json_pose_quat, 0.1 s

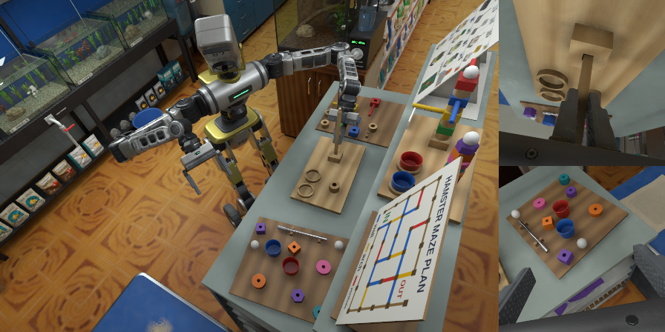R 434 -320 246, 77 0 -64, 0 -100 0, 110. L 481 198 115, 29 -54 -79, 88 47 0, 11. Base. Camera 1071 -462 1010, -60 27 -75, 55 82 -16
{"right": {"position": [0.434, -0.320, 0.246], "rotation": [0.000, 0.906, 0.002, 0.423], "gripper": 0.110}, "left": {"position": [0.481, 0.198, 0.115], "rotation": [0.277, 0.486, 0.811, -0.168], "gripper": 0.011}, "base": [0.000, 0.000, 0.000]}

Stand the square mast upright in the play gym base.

{"right": {"position": [0.434, -0.320, 0.245]}, "left": {"position": [0.481, 0.198, 0.108], "gripper": 0.000}}
